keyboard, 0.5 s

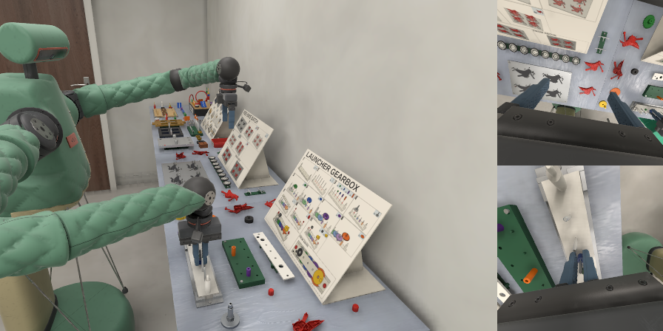R -118 580 732, 0 100 0, -95 0 -30, 11. L -75 313 1264, 0 100 0, 28 0 -96, 110. Base. Camera 613, 1 37 93, 100 -3 0

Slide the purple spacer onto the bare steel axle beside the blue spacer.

R> r2 z15
